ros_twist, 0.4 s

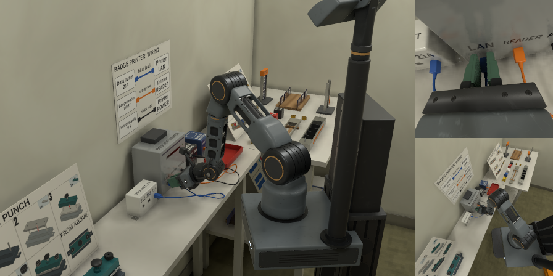R 406 -349 54, 78 -41 -48, -46 -89 0, 14. Base. Camera 390 1293 978, -6 -91 -41, -100 7 0

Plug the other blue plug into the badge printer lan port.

twist: {linear: {x: 0.011, y: -0.007, z: 0.000}, angular: {x: 0.00, y: 0.00, z: 0.00}}
gripper: {position: 0.000}
cmd_vel: {linear: {x: 0.000, y: 0.000}, angular: {z: 0.000}}
